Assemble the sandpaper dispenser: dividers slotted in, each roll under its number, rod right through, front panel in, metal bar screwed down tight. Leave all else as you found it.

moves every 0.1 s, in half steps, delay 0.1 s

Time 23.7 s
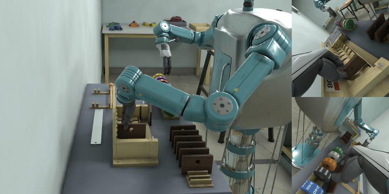C520 R527607648500600500510500401040t515519624i524574625m506574625e584575697 L485620513486599500508501400007t515466624i523444625m507445625e555588465

L499540498498500501500
L498538499
L498532499
L502528499
L506526498500500500500
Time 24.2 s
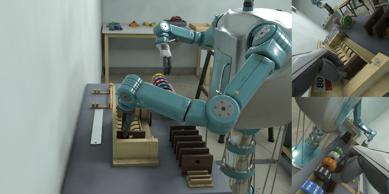C520 R527607648500600500510500401040t515519624i524574625m506574625e584575697 L484627512485599499508501400007t514466624i523444625m507445625e556590467

L508526500
hold
L506514500
Lt502485495i499506498
hold
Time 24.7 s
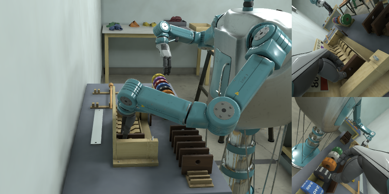C520 R527607648500600500510500401040t515519624i524574625m506574625e584575697 L484630512484599500508501400007t514466624i523444625m507445625e557591467

hold
Lt501492498i500503499m499504498
Lt500500501i500501500m500501500
Lt500501500i500499500m500499500
Lt500501500i500498500m500498500
Lt501502499i500497500m500498500
Lt501502500i500497500m500497500
Lt501507500i500492500m500490500
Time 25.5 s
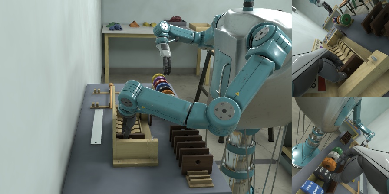C520 R527607648500600500510500401040t515519624i524574625m506574625e584575697 L485631512485599499508501400012t514469624i524441625m506442625e558591467

Lt501504500m500492500
hold
hold
L500500500
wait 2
L500484500
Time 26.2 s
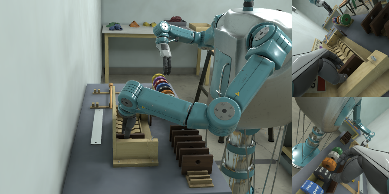C520 R527607648500600500510500401040t515519624i524574625m506574625e584575697 L485631512485599499508501400024t515473624i524434625m507434625e558591467

L499470498
L499466496496500499500
L498472494489498499500
L496484493485498498500
L495492491484498496500
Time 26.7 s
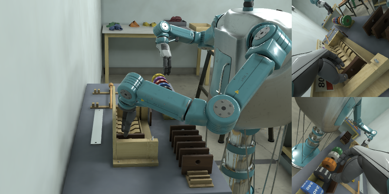C520 R527607648500600500510500401040t515519624i524574625m506574625e584575697 L485624511485599494509496400024t515473624i524434625m507434625e555588466

L495496489484498496500
L495498489483498499500
L495500491485498498500
L496502493487498499500
L498510494
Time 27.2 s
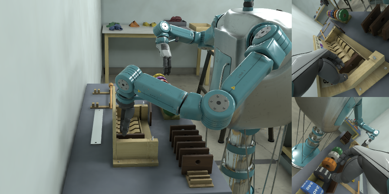C520 R527607648500600500510500401040t515519624i524574625m506574625e584575697 L484624508488597480510481402024t515473624i524434625m507434625e552585467

L501514498497500503500
L505518496497502505500
L507522494497502505500
L508526491499500502500i501497501
L508528491499500502500
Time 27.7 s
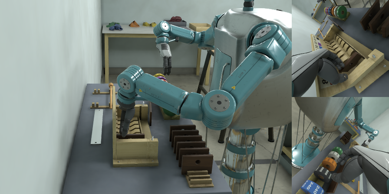C520 R527607648500600500510500401040t515519624i524574625m506574625e584575697 L484625508484596478510480403023t515473624i523437624m507434625e554587466

L508516491i502495502
L506502492i502494502
L505492495i502493502
L504486501i502494502
L501486504i501497501
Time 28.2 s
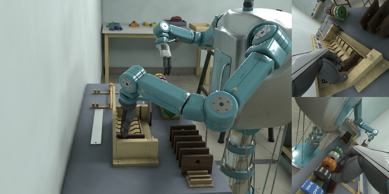C520 R527607648500600500510500401040t515519624i524574625m506574625e584575697 L485624507483596478511479403025t515473624i524432626m507434625e555586465

Li499502500
Li499503499
Li499503499
hold
L504490499
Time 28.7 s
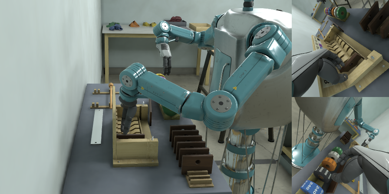C520 R527607648500600500510500401040t515519624i524574625m506574625e584575697 L485622508483596478511479403025t515473624i524433625m507434625e554586465

L507476496
L525474487502500499500
L554484472506500498500
L578496461510500497500
L589500456510500497500
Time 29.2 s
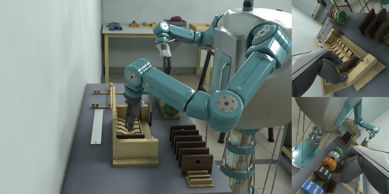C520 R527607648500600500510500401040t515519624i524574625m506574625e584575697 L493618504483597480511482402025t515473624i524433625m507434625e563585456

L591500455510500497500
L592500457512500497500
L591502455512500499500
L593502455510500499500
L586500459510500497500
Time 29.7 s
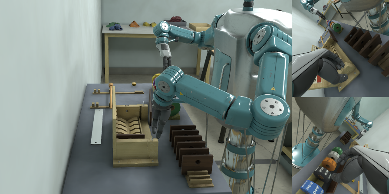C520 R527607648500600500510500401040t515519624i524574625m506574625e584575697 L517618493484598490510491401025t515473624i524433625m507434625e590576440

L571500465508500498500e571400457
L560500470508500498500e547360461
L557506473507500496500e519332474
L557522473505500496500e498344492
L548534472504498499500e497404503
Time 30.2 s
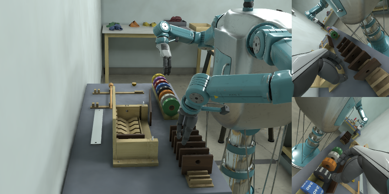C520 R527607648500600500510500401040t515519624i524574625m506574625e584575697 L536619485486599497510498401025t515473624i524434625m507434625e600541432

L530538481
L510530491
L501516498
L500504500500500500500
hold
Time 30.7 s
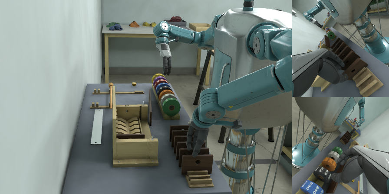C520 R527607648500600500510500401040t515519624i524574625m506574625e584575697 L541626482486599498510500401025t515473624i524434625m507434625e600539432

hold
L496512501
L494524502
L496530501
L498528501500502500500
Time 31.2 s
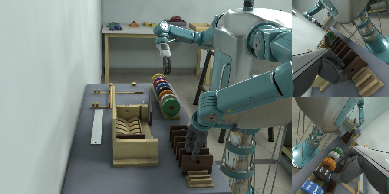C520 R527607648500600500510500401040t515519624i524574625m506574625e584575697 L540630482486599498511500401025t515473624i524434625m507434625e601545432

L500516500
L500506500500500500500
L500500500
hold
hold
Lt500495500i500505500m500505500
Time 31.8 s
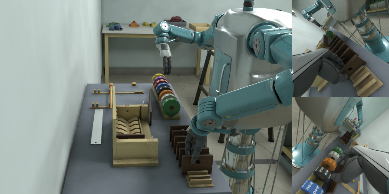C520 R527607648500600500510500401040t515519624i524574625m506574625e584575697 L540632482486599499510500401025t515473624i524434625m507434625e601548432

hold
Li500505500m500505500
Lt500496500i500506500m500505500
Lt500496500i500505500m500505500
Lt500496500i500506500m500505500
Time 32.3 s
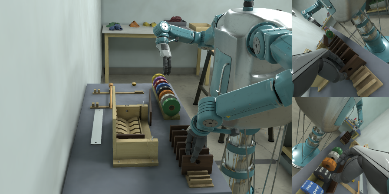C520 R527607648500600500510500401040t515519624i524574625m506574625e584575697 L540632482486599499510500401012t515467624i524441626m507440625e601548432

Lt501500500i500506500m500506500
Lt501496499i499502499m500502499
Lt501489497i499504498m499503498
Lt501482494i498505497m499504496
Lm499506496
